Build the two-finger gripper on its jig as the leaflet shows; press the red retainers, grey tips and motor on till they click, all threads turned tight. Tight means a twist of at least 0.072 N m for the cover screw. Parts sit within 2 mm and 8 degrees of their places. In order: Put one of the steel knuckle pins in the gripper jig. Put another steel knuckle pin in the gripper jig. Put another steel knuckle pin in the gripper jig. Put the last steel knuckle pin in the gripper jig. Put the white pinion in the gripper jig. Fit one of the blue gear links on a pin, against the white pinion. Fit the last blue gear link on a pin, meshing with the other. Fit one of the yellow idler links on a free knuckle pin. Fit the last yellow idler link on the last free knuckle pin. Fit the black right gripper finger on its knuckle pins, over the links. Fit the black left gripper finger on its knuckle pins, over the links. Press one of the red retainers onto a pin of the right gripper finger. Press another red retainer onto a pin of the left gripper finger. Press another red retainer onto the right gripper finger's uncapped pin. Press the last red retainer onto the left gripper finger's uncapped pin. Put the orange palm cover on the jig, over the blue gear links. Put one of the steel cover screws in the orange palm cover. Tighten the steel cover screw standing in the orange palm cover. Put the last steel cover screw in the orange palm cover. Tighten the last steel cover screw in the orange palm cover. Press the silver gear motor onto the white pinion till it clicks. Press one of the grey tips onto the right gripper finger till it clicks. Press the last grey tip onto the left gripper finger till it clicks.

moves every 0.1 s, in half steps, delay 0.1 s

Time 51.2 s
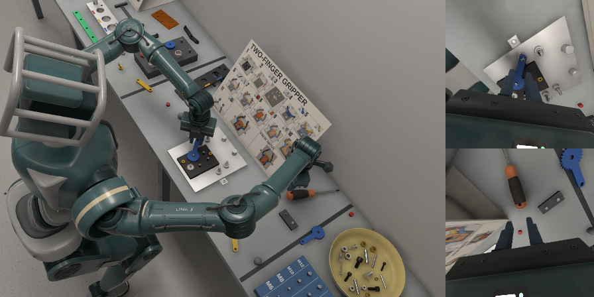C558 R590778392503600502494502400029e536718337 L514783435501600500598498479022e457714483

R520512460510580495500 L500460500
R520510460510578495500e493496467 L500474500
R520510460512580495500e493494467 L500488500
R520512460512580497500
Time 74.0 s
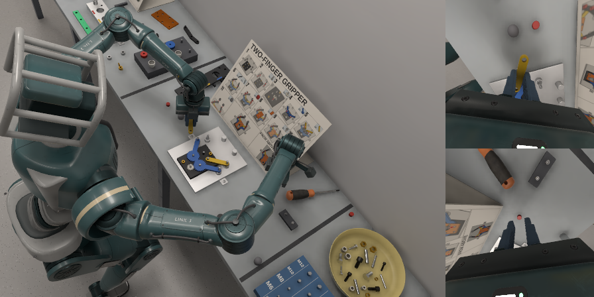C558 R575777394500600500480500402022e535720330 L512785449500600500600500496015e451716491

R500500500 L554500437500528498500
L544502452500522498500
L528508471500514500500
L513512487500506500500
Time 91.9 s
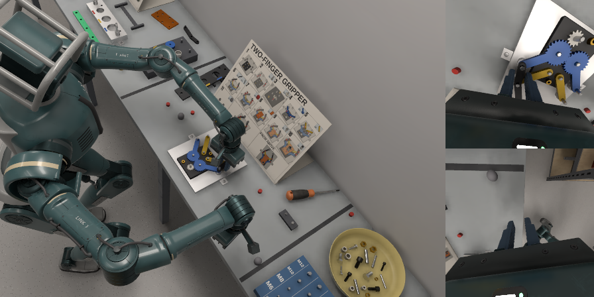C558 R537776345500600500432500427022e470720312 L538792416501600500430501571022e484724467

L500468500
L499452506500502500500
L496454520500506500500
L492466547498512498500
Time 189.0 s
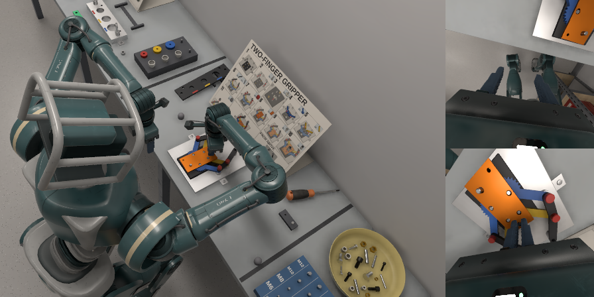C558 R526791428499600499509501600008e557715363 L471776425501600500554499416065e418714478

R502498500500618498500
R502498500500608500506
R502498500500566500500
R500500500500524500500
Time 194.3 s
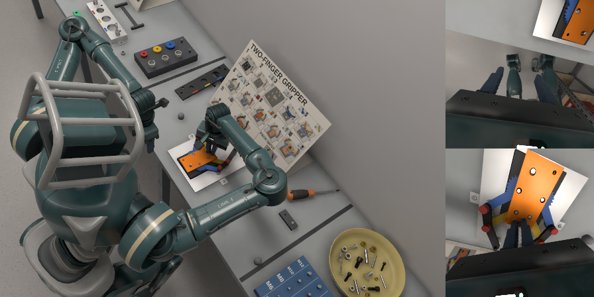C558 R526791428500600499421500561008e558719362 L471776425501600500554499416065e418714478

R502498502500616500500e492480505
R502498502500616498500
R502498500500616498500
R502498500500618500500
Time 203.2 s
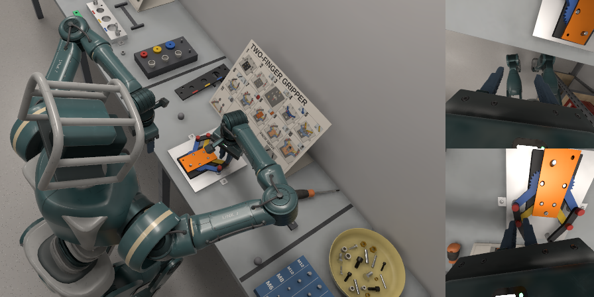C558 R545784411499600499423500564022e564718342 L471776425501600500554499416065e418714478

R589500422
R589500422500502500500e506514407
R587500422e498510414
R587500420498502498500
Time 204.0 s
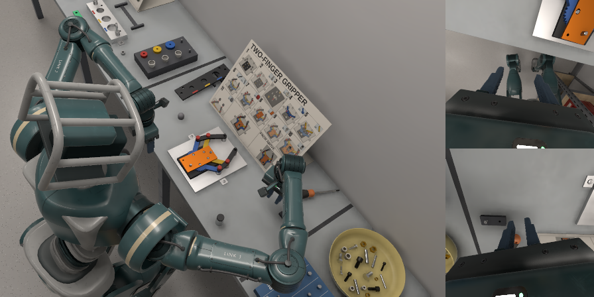C558 R582784379499600500425500566022e563726306 L471776425501600500554499416065e418714478

R570502435
R559506446e492502477
R541516466e495500486
R522528482
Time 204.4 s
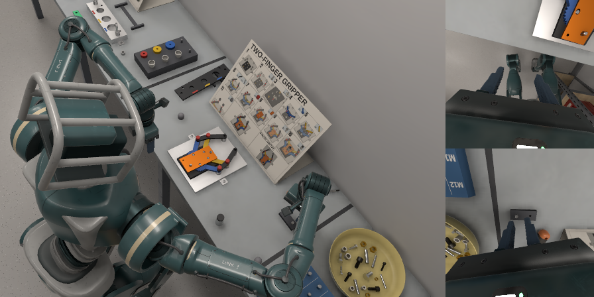C558 R595786368499600499425500567022e561727301 L471776425501600500554499416065e418714478

R509530491
R502524498
R500512500
hold
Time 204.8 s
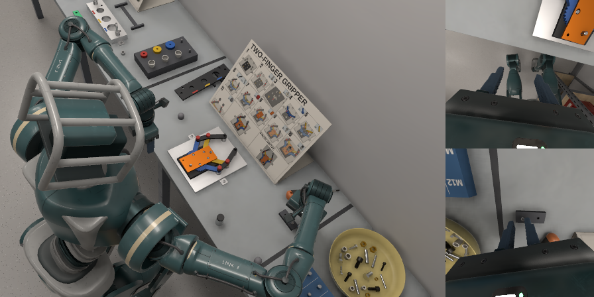C558 R596791366499600499425500567022e562729301 L471776425501600500554499416065e418714478

R500500500
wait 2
R494512505502502500500
R489522509
R493524507
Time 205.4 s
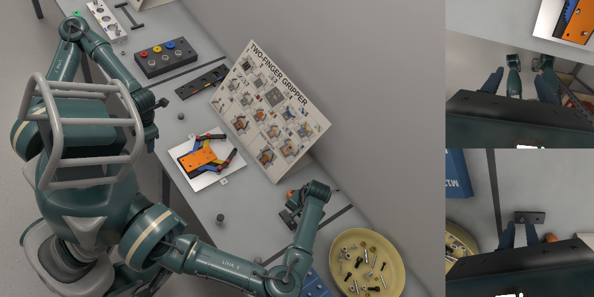C558 R595794367499600500426500567022e562729301 L471776425501600500554499416065e418714478

R498518504
R500510500
R500504500
hold
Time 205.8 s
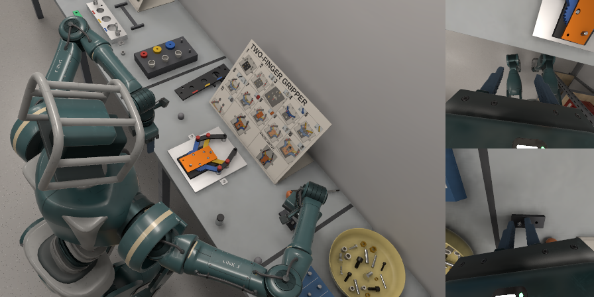C558 R594796368499600500426500567022e562730301 L471776425501600500554499416065e418714478

R500500500500500500479
hold
hold
hold
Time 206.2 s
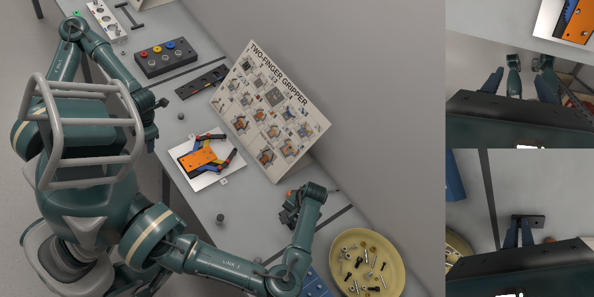C558 R594796368499600500426500567008e562730301 L471776425501600500554499416065e418714478

hold
hold
R500482500 L489500517
R500464500 L477500536
R496452502500498500500 L461500560
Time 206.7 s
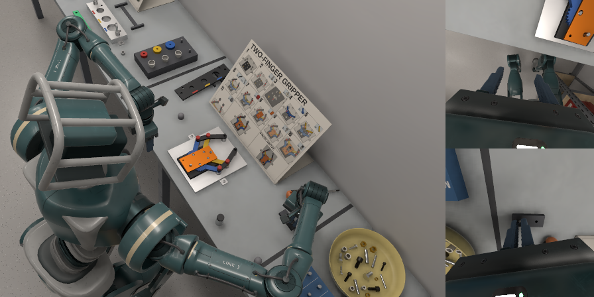C558 R594792368499600500426500567008e562729301 L469776429501600500554499416065e413715479

R490448505 L449500579
R464456521500492500500 L444500585e386524500
R433468538500482500500 L445500583e395522491
R412482550500478500500 L456500570e419518487
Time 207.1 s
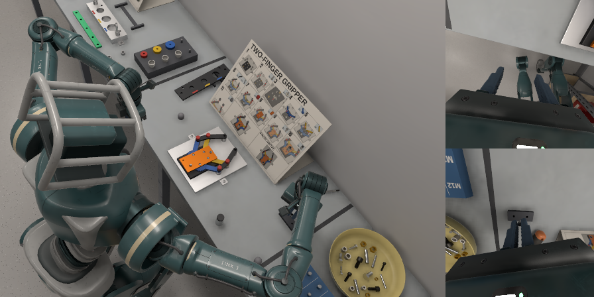C558 R586783372500600500421500562008e562727301 L457776447501600500554499416065e389721480

R401494557500476502500 L465500555
R397500558500474502500 L477500538
R397500558500474502500e511476549 L486500523
R399502557500476502500 L493500511
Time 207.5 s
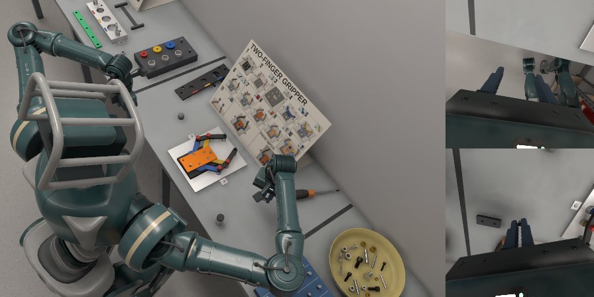C558 R564782384499600499411500545008e564723310 L451776456501600500554499416065e379724478

R399500557500476502500 L498500504
R397500558500474502500
R397500560500474500500
R397500558502474500500e496476593
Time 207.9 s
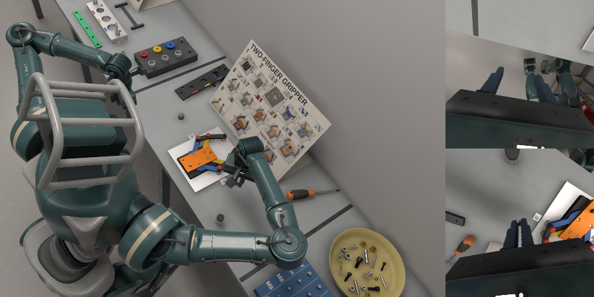C558 R541782397500600499404500527008e565719327 L451776456501600500554500416065e379724477

R397500558502474502500e489474595
R397500558500474502500
R399500557500476502500
R407500555502478502500
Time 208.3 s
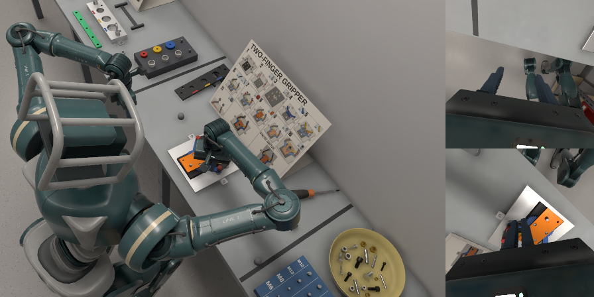C558 R516782411499600499400499506008e561714349 L451776456501600500554500416065e379724477

R416500548502480500500
R433506536500482500500
R452512526500488500500
R475518514500494502500
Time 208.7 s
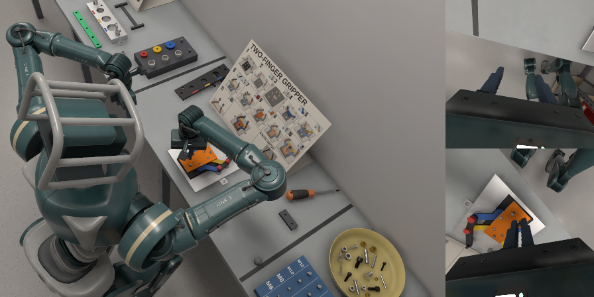C558 R503784418500600499400500495008e555714365 L451776456501600500554500416065e379724477

R493520507
hold
R500504500
hold
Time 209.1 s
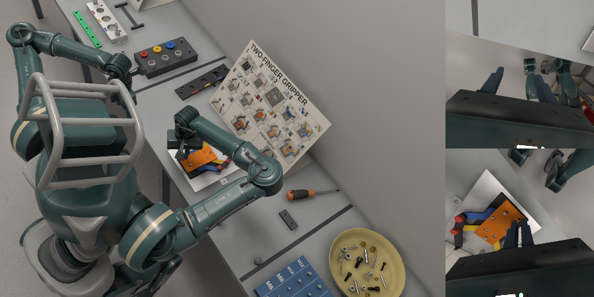C558 R502786419499600499400499494008e555716367 L451776456501600500554500416065e379724477

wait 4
R500502500
R502506498502500498500
R502508498
R502508500
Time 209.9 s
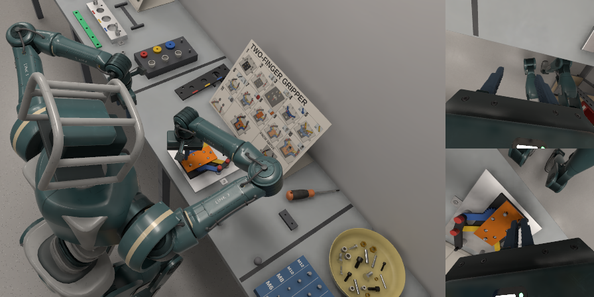C558 R503787418500600500400500494008e555716366 L451776456501600500554500416065e379724477

R500510500
R500510500
R500508500
R500508500
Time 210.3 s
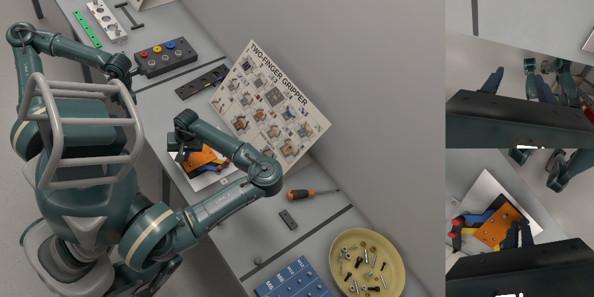C558 R503790418500600500400500494008e555717367 L451776456501600500554500416065e379724477

R500506500
hold
hold
R500502502500550500500e494488503
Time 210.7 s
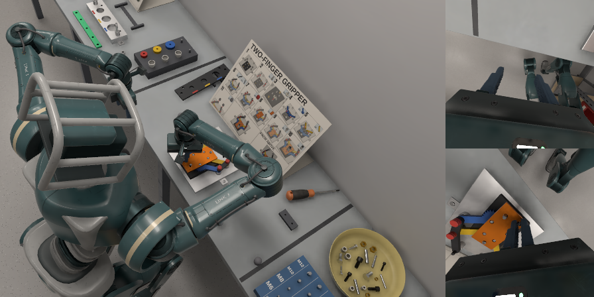C558 R503790418500600499400500494008e555717367 L451776456501600500554500416065e379724477

R500502502500598500500
R500502502500614500500
R500502502500616500500
R498502502500612500500e492480503
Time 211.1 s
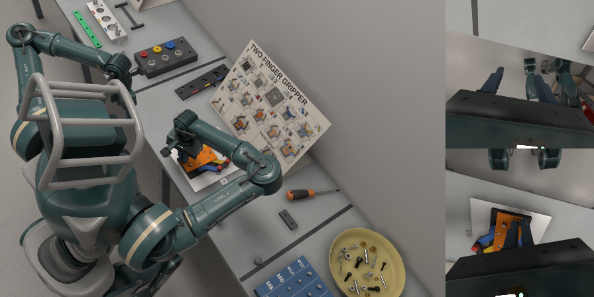C558 R503790418500600499426501568008e554714367 L451776456501600500554500416065e379724477

R498502502500606500500
R498502502500604500500
R498502502500602500500
R498502502500602500500
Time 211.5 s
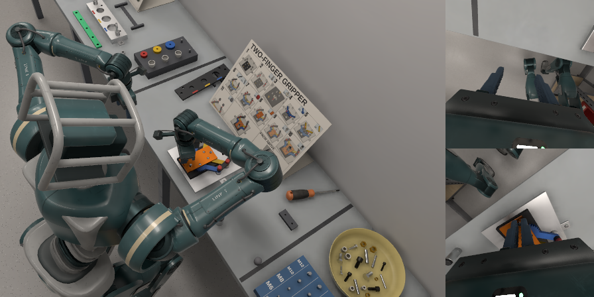C558 R503790418500600498496502600008e552710368 L451776456501600500554500416065e379724477

R498502502500596500510e490482503
R498502502500560500506
hold
hold
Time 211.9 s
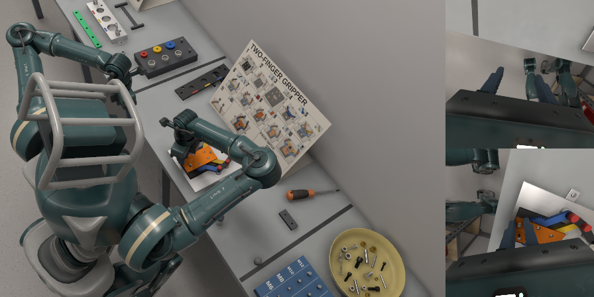C558 R503790419500600498541502591014e550708368 L451776456501600500554500416065e379724477

hold
hold
R500502500500452500500
R500502500500404502500
R500500500500386502500
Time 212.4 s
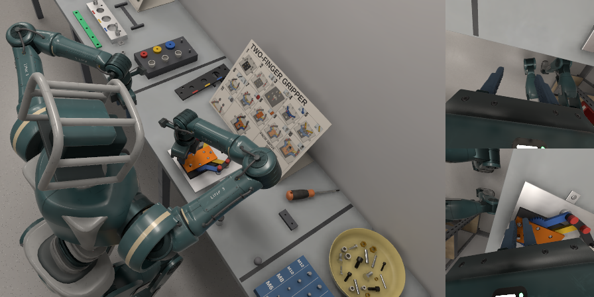C558 R503791418500600498517502599014e552710368 L451776456501600500554500416065e379724477

R502500500502386500500
R502500500502386500500e506512497
R500500498500384500500
R500500500500384500500
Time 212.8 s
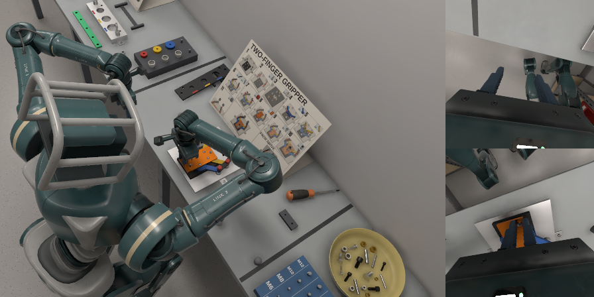C558 R503791418500600499435501576014e553714367 L451776456501600500554500416065e379724477

R500500500500386500500
R500500500500386500500
R500500500502386500500e504510498
R500500500502386500500
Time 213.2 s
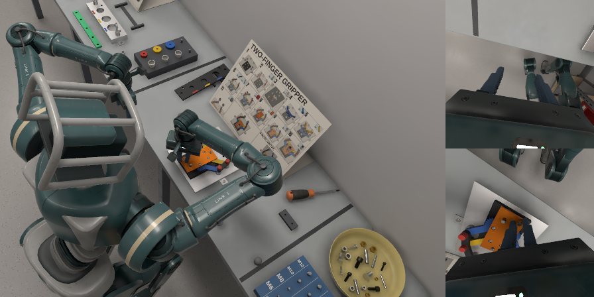C558 R503791418500600499400500499014e555717367 L451776456501600500554500416065e379724477

R500500500500384500500
R500500500500384500500
R500500500500386500500
R500500500500386500500e502508500
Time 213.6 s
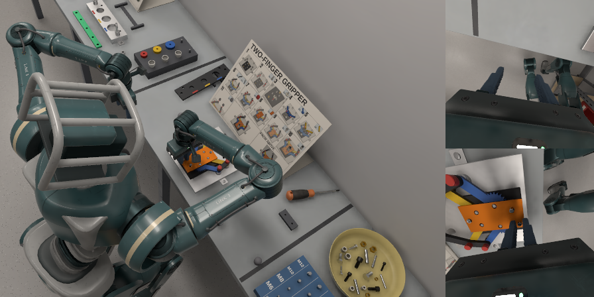C558 R503790418499600500437499423014e556721367 L451776456501600500554500416065e379724477

R500500500500386500500
R500500500500386500500
R500500498500384500500
R500500500500384500500e502506500
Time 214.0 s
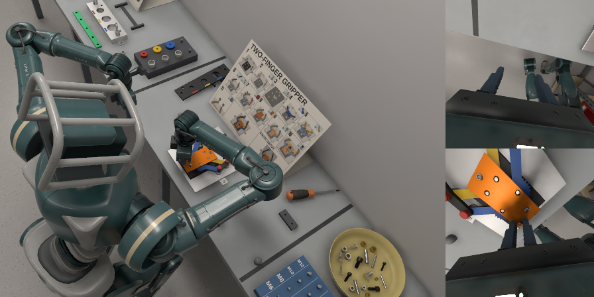C558 R503790418499600499519499402014e556723367 L451776456501600500554500416065e379724477

R500502500500386500500
R500502500500386500500
R500500500500386500500
R502500500500386500500
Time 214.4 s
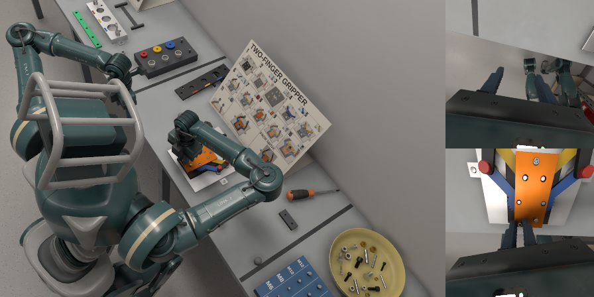C558 R503791418499600499587500452014e557725367 L451776456501600500554500416065e379724477

R500500500500384500500e500502500
R500500498500384500500
R500498498500394500494
R500500500500434500500
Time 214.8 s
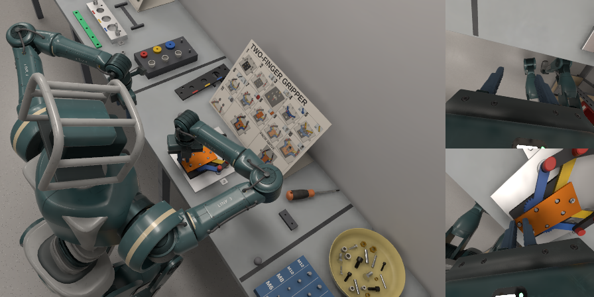C558 R503791418499600498593501536014e557727367 L451776456501600500554500416065e379724477

hold
R500500500500496500500
hold
hold
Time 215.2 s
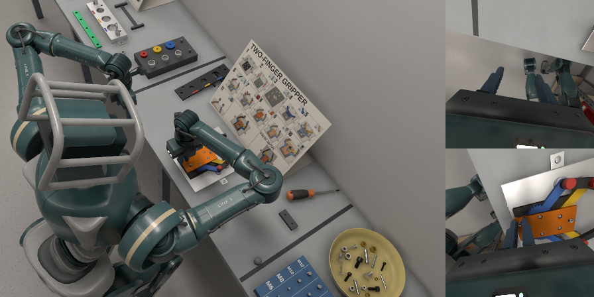C558 R503791418499600498585501553009e557727367 L451776456501600500554500416065e379724477

R500500500500510500500
R500500500500550500497
R500500500500592500500
R500500500500612500500e500486498
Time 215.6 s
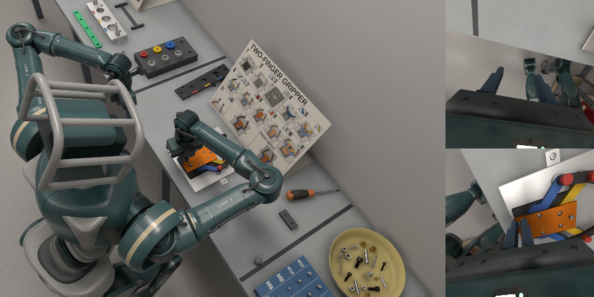C558 R503791418499600499596501530008e557727367 L451776456501600500554500416065e379724477

R500500500500616500500
R500500500500618500500
R500500500500618500500
R500500500500616500500e498488500
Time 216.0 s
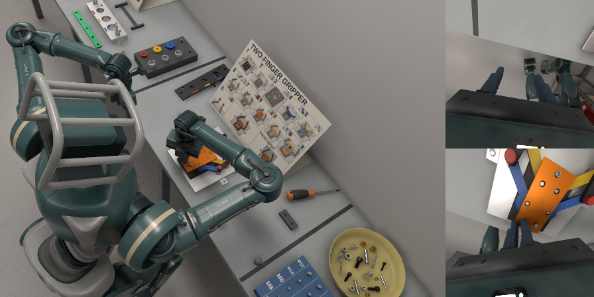C558 R503791418499600499583500445008e557725367 L451777456501600500554500416065e379724477

R500500500500616500500
R502500500500616500500
R502500500500616500500e498486498
R502500500500616500500
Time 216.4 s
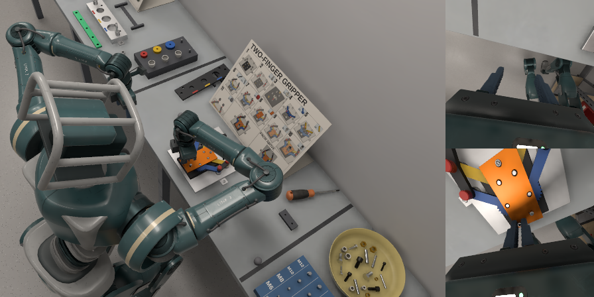C558 R503791418499600500510500401008e556722367 L451777456501600500554500416065e379724477

R502498500500616500500
R502498500500618500500
R502498498500618500500e496484500
R502498498500616500500
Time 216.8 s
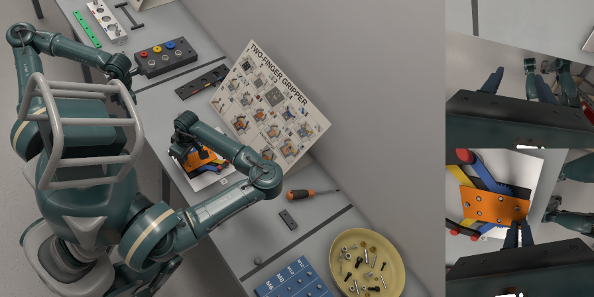C558 R503791418499600500429500430008e556720367 L451776456501600500554500416065e379724477

R502498498498616500500
R502498498498616500500e492480503
R500498498498616500500
R500498498500616500500
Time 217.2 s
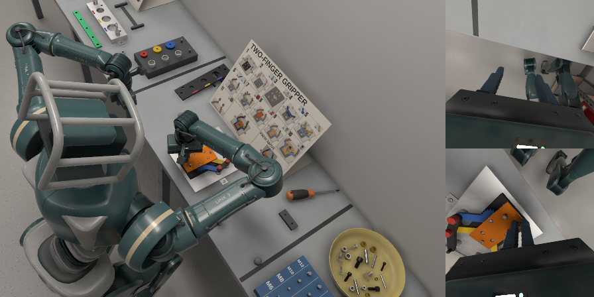C558 R503791418500600500401500511008e554716367 L451777456501600500554500416065e379724477

R500498498500616500500
R500498498498616500500
R500498498498618500500e490478503
R500498498498618500500
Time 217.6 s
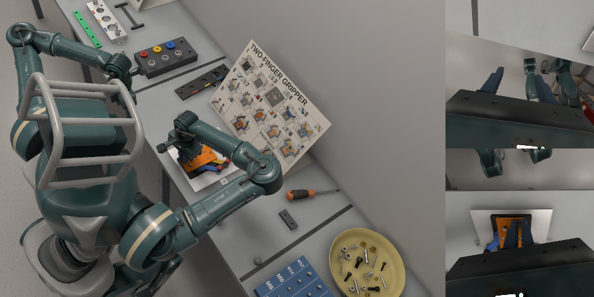C558 R503791418500600499445500584008e553713367 L451776456501600500554500416065e379724477

R500498498498616500500
R500498498498616500500
R500498498498608500506
R500498498500566500500
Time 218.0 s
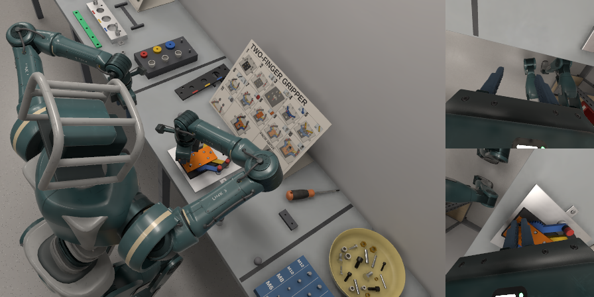C558 R503791418500600499530501595008e552709367 L451776456501600500554500416065e379724477

R500498500500522500500
hold
hold
hold
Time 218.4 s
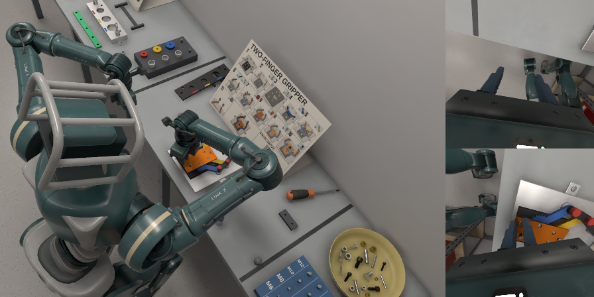C558 R503791418499600499548501588014e551709367 L451776456501600500554500416065e379724477

R500500500500452500500e500502502
R500500500500402500500
R500500500500384500500
R500502500500384500500
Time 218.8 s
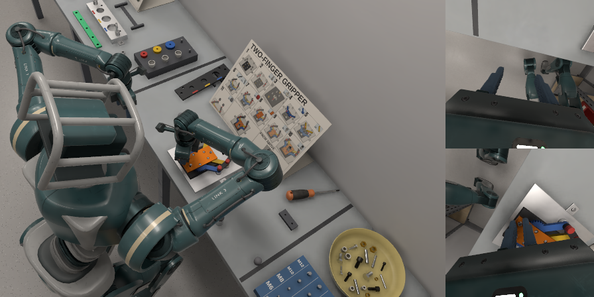C558 R503791418500600498491502600014e552711367 L451776456501600500554500416065e379724477

R500500500502384500500
R500500500502384500500
R500500500500384500500
R500500500500384500500e502510500
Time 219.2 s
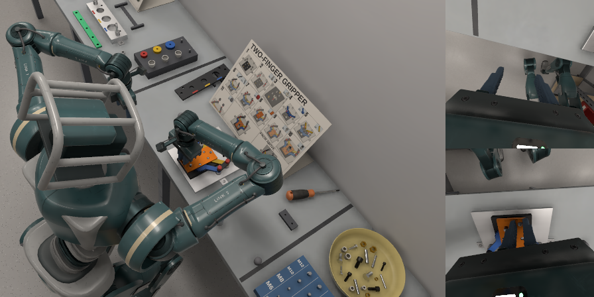C558 R503791418500600499417501556014e554716367 L451776456501600500554500416065e379724477

R500500500502384500500
R500500500500384500500
R500500500500382500500
R500500500500382500500
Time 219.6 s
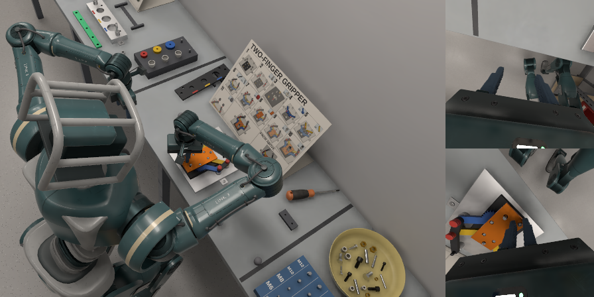C558 R503790418500600499404500471014e555719367 L451776456501600500554500416065e379724477

R500500500500384500500e502508500
R500500500500384500500
R500500500502384500500
R500500500500384500500
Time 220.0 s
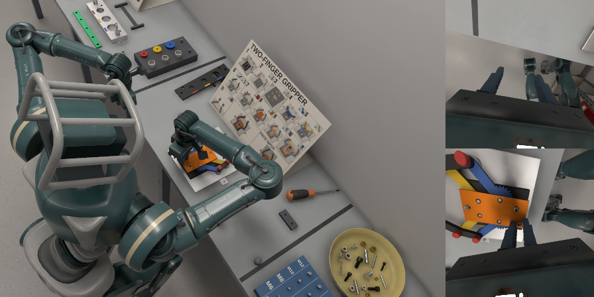C558 R503790418500600500462500408014e556721366 L451776456501600500554500416065e379724477

R500500500500384500500
R500500500500384500500e502508500
R500500500500384500500
R500500500500384500500
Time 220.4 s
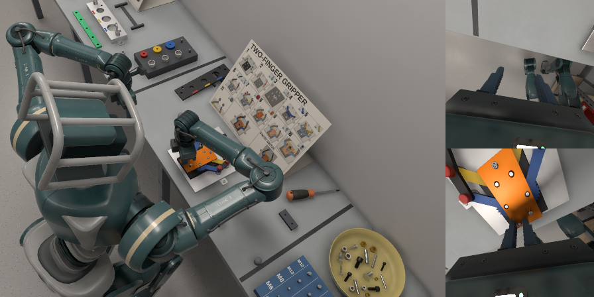C558 R503790418499600499547500412014e557724366 L451776456501600500554500416065e379724477

R500502500500384500500
R500500500500382500500e502508500
R500500500500382500500
R500500500500384500500
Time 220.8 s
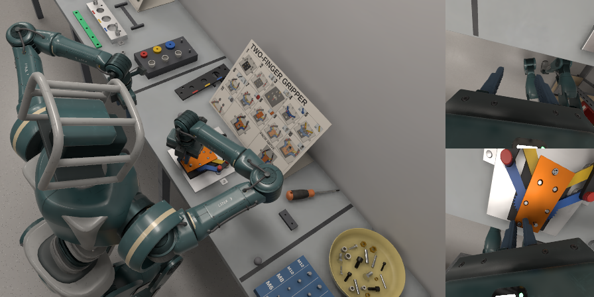C558 R503791418499600499600501493014e557726367 L451776456501600500554500416065e379724477

R500500500500384500500e500502500
R500500500500392500494
R500500500500434500500
R500500500500476500500
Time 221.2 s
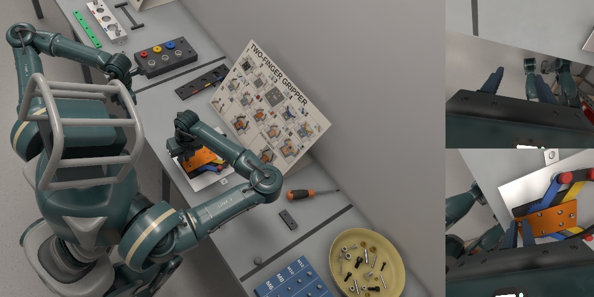C558 R503791418499600498586501551009e557727367 L451776456501600500554500416065e379724477

hold
R500500500500508500500
R500500500500550500497
R500500500500594500500
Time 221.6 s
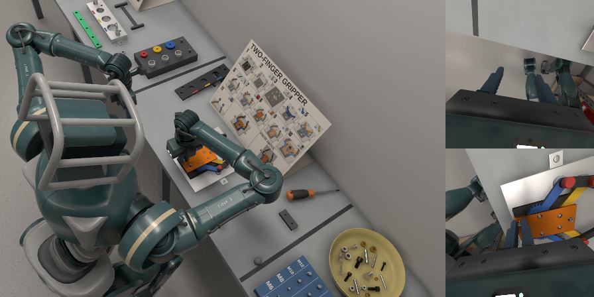C558 R503791418499600499592501539008e557727367 L451776456501600500554500416065e379724477

R500500500500614500500
R500500500500616500500e498486500
R500500500500616500500
R500500500500618500500
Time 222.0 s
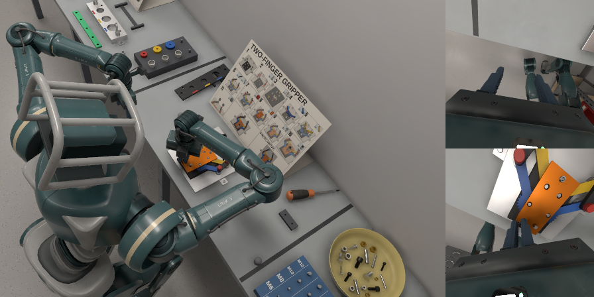C558 R503791418499600499589500455008e557725367 L451776456501600500554500416065e379724477

R500500500500618500500
R502500500500616500500e496484500
R502500500500616500500
R502500500500616500500
